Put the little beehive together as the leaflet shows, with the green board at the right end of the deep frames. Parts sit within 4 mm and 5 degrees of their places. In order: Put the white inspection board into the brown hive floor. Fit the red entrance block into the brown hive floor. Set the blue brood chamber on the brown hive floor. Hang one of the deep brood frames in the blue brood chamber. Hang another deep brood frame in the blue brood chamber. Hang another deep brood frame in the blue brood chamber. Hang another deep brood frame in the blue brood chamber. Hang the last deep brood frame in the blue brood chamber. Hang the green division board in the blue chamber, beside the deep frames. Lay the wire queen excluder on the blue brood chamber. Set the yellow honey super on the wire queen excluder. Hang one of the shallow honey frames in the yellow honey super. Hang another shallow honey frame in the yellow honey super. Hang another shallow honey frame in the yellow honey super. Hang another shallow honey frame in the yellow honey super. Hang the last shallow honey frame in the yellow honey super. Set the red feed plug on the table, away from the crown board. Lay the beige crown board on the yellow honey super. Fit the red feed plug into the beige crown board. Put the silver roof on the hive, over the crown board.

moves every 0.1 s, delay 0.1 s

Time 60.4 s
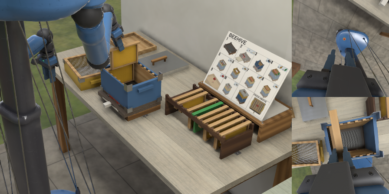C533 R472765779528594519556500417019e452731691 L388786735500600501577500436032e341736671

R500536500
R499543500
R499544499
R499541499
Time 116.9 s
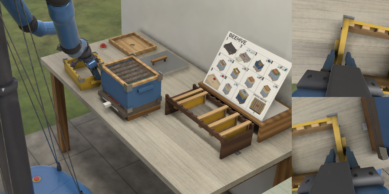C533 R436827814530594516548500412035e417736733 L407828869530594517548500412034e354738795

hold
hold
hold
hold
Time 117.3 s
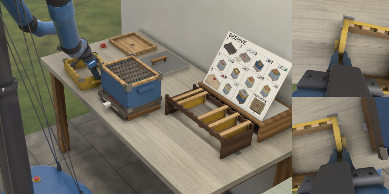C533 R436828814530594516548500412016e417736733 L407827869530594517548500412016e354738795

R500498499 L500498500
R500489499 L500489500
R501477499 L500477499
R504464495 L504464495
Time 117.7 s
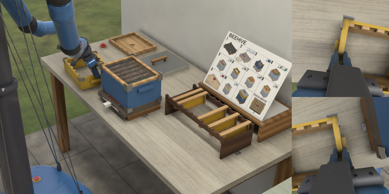C533 R436825814530594516547499412016e417737732 L407825869530594516548500412016e354738794

R508455490 L508455490
R512452487 L511452486501499500500
R515453485500499500500 L514453484
R516453484 L515454483
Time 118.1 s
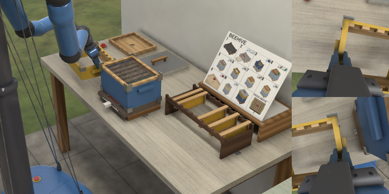C533 R440806809530594516548500412016e418742722 L410806864530594516549500413016e351742787

R516453484 L515454484
R516454485500499500500 L515454483501499499500
R516454484 L515454483
R516454483 L516455482
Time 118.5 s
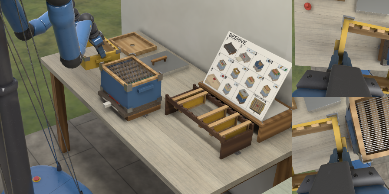C533 R447785802530594517549500413016e419744715 L416786856530594517550500413016e352743783

R518458481500499500500 L518458479
R524470475 L524470473501499500500
R530483470500499500500 L529483467
R534492466500498500500 L532493464500499499500
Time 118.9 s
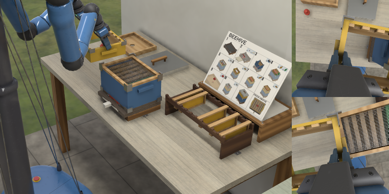C533 R456770792530594517550500413016e421745711 L425770845529594517550500414016e355743781

R534496465 L532497462500498499500
R534498465500499500500 L532498463
R533499466500499500500 L532498463501499499500
R533499466500498500500 L531499463501499499500
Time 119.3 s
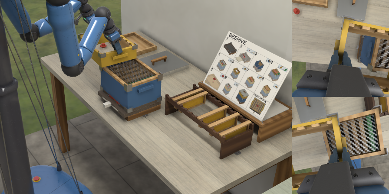C533 R471769776530594518552500415016e422747701 L439769829529594518552500415016e359743777

R534498466 L531499463500499499500
R534498466499498500500 L532499463500499499500
R534498465 L532499463501499500500
R533499465500499500500 L532498463501499500500
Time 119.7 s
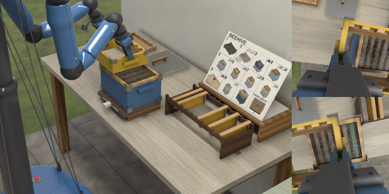C533 R486769760529594518554499416016e422748695 L452769812529594519554500416016e365741772

R533499466500498500500 L530498463501498499500
R529498471 L526498468
R522498478500499500500 L521498476
R512499488 L511499487500500500500
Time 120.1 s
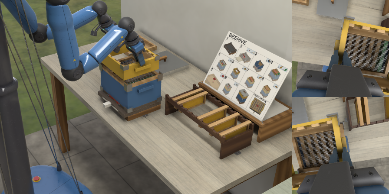C533 R499768746529594519556500417016e423748693 L465769797528594520556501417016e373739768

R503499497 L503499496
hold
hold
R500505503501499500500 L499504501501499500500
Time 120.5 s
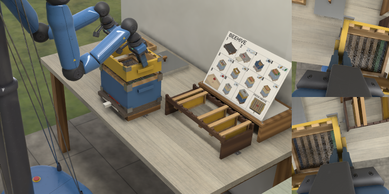C533 R501769744529594518556499417016e424748693 L467769795528594519556500417016e375738767

R501512503 L499510501
R500517502501499501500 L499515500
R500518501 L500517500
R499511501 L499511500
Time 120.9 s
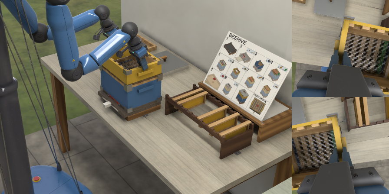C533 R502774745528594520556500417016e423748693 L467774796528594520557501418016e374738767

hold
hold
hold
R499500501500499500516 L499500500500499501516
hold
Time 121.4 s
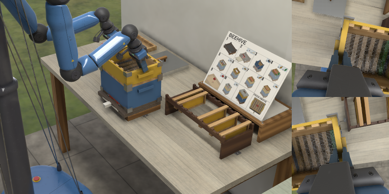C533 R502776745528594520556500417016e422748692 L466776796529594520557501418016e373739767

hold
hold
R500497500 L500497500
R501485500 L500485500
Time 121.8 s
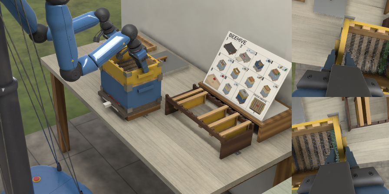C533 R501776745528594520557500418032e422748692 L466776796528594520557501418032e374739767

R504474500500500500496 L497473499
R520477499501500499500 L480475498499499501500
R538487499502501498500 L462483496498498503500
R549499499502501497500 L451494495497497504500
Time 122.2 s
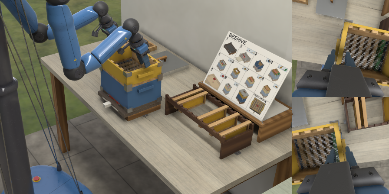C533 R505768745529594521557500418032e427747695 L463768795527594520558501418032e373739767

R551511499502500496500 L446502495496496504500
R548522499502500496500 L445508495496496504500
R543530499502500497500 L445510494497496504500
R539536498501501497500 L445512494497496504500
